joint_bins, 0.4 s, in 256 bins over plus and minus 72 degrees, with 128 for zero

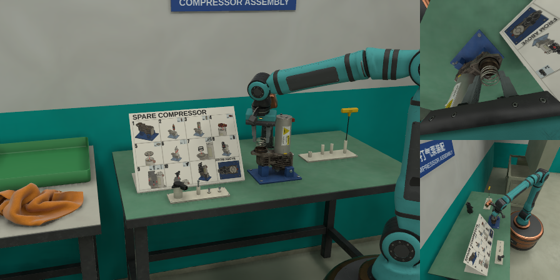R joints -36 -5 111 -15 70 81, 539 281 903, 20 -17 -97, 64 77 0, 40. Camera -814 1163 1444, 85 -42 -32, -44 -90 0

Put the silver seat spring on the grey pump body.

128 129 131 128 125 129 0
